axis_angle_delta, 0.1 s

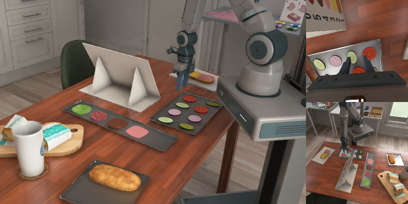R 257 -302 87, 0 0 -100, -76 -65 0, 38. Base. Camera 700 1059 717, -20 -87 -45, -98 20 5

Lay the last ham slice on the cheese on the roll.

position: 3.9 4.0 -0.5; rotation: 0.11 0.01 0.99 1.1; gripper: 3.5
base: 0.0 0.0 0.0
